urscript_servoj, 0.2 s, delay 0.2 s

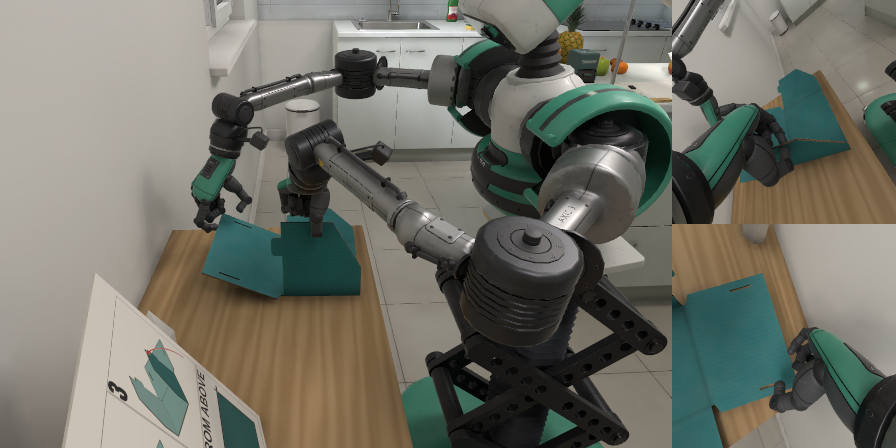R joints 102 28 -94 74 88 -69 9, 606 -89 73, -24 -21 -95, 75 57 -32, 30, tips 16 17 106, 16 80 108, 6 44 75, -10 40 66, -21 39 60. L joints 92 54 -77 116 101 -62 -23, 441 64 128, 1 0 -100, -15 99 0, 0, tips 17 -33 107, 20 -48 104, 7 -45 62, -10 -43 56, -22 -42 50. Torso joints 192. Base. Camera 453 824 555, -6 -88 -48, -100 6 1
servoj([1.7780, 0.4942, -1.6401, 1.2942, 1.5368, -1.2043, 0.1520]) # right
rq_move(176) # right
set_thumb([0.016, 0.017, 0.106]) # right
set_index([0.016, 0.080, 0.108]) # right
set_middle([0.006, 0.044, 0.075]) # right
set_ring([-0.010, 0.040, 0.066]) # right
set_little([-0.021, 0.039, 0.060]) # right
servoj([1.6084, 0.9452, -1.3495, 2.0247, 1.7699, -1.0893, -0.4012]) # left
rq_move(255) # left
set_thumb([0.017, -0.033, 0.107]) # left
set_index([0.020, -0.048, 0.104]) # left
set_middle([0.007, -0.045, 0.062]) # left
set_ring([-0.010, -0.043, 0.056]) # left
set_little([-0.022, -0.042, 0.050]) # left
set_torso([0.192])
set_base([0.000, 0.000, 0.0000])

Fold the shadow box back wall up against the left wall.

servoj([1.9057, 0.5002, -1.6389, 1.4181, 1.6463, -1.4603, 0.2458]) # right
rq_move(185) # right
set_thumb([0.016, 0.017, 0.107]) # right
set_index([0.017, 0.073, 0.106]) # right
set_middle([0.006, 0.043, 0.074]) # right
set_ring([-0.010, 0.041, 0.066]) # right
servoj([1.5960, 0.9451, -1.3587, 2.0176, 1.7617, -1.0791, -0.4085]) # left
set_thumb([0.018, -0.041, 0.100]) # left
set_index([0.023, -0.037, 0.098]) # left
set_little([-0.021, -0.041, 0.051]) # left
set_torso([0.191])
set_base([0.000, 0.000, 0.0001])
